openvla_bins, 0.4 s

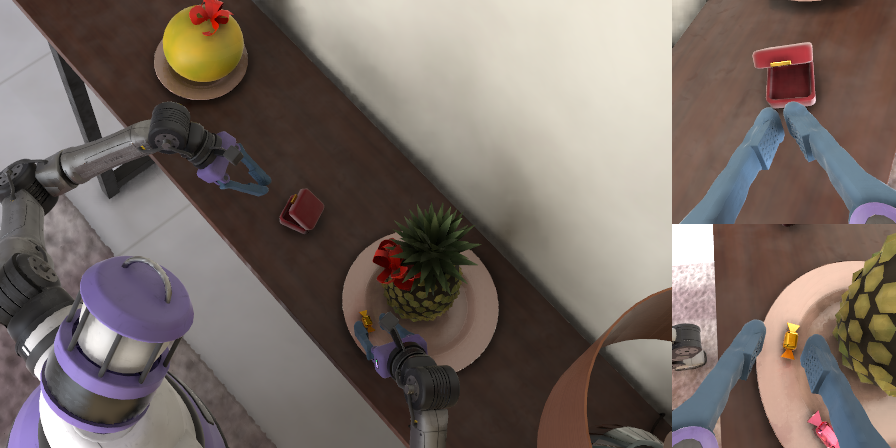R 66 181 1729, -40 -36 84, 91 -25 33, 32. L -139 -73 1832, 72 45 52, -26 88 -41, 3. Camera 2609, 6 -40 -91

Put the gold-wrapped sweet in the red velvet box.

128 128 131 126 128 129 82 131 130 131 128 128 130 17
